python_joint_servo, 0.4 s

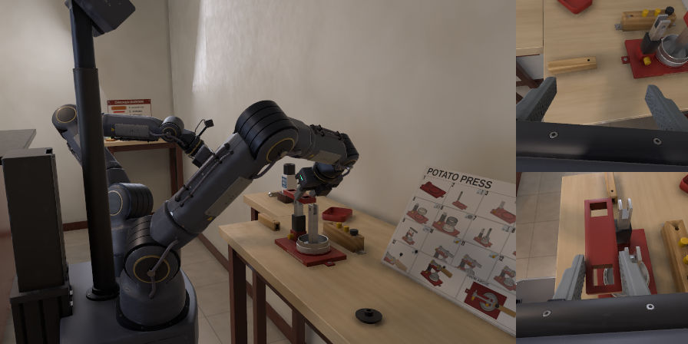R joints 14 36 35 84 11 58 99, 515 -16 192, 0 76 -64, 100 0 -1, 38. L joints -48 -34 -36 131 127 -37 20, 386 267 219, 75 -16 -65, -21 -98 0, 101. Torso joints 521. Base. Camera -74 -1075 500, 38 90 -20, 92 -39 -2
right.servo_j([0.243, 0.629, 0.610, 1.466, 0.189, 1.011, 1.732])
right.gripper.move(0.038)
left.servo_j([-0.832, -0.587, -0.623, 2.293, 2.218, -0.648, 0.342])
left.gripper.move(0.101)
torso.move(0.521)
base.move(0.000, 0.000, 0.000)

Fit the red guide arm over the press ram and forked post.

right.servo_j([0.114, 0.773, 0.555, 1.289, 0.135, 1.007, 1.789])
right.gripper.move(0.000)
left.servo_j([-0.831, -0.590, -0.621, 2.294, 2.218, -0.650, 0.342])
